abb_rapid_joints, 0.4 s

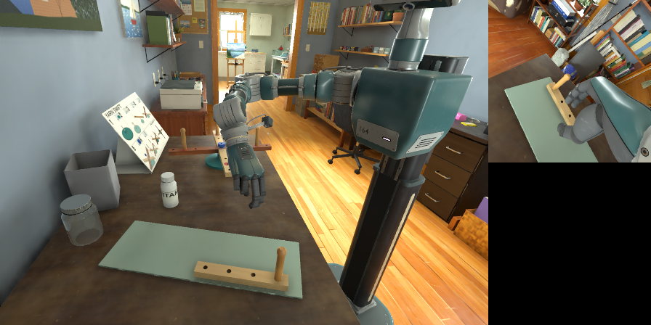R joints 83 44 -88 105 107 -55 -37, 479 -5 955, 0 5 -100, 0 100 5, 39, tips 15 20 124, 21 74 125, 4 74 125, -11 43 56, -22 42 51. Torso joints 686. Base. Camera 712 452 1318, -37 -81 -46, -91 40 3
MoveAbsJ [83.0,43.8,-87.8,104.7,106.5,-54.9,-36.8], vmax, fine, tool0;
g_MoveTo 38.7;
Set_thumb [15.2,20.2,124.1];
Set_index [21.1,73.9,125.2];
Set_middle [4.0,73.9,125.0];
Set_ring [-10.5,42.9,55.5];
Set_little [-22.1,42.1,51.0];
Set_torso [686.1];
Set_base [0.0,0.0,0.0];

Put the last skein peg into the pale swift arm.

MoveAbsJ [90.0,27.6,-99.0,96.9,115.4,-48.1,-44.0], vmax, fine, tool0;
g_MoveTo 38.5;
Set_thumb [15.0,20.1,124.1];
Set_index [21.1,74.0,125.2];
Set_middle [4.1,74.0,125.0];
Set_ring [-10.7,43.1,55.2];
Set_little [-21.6,41.7,51.2];
Set_torso [687.4];
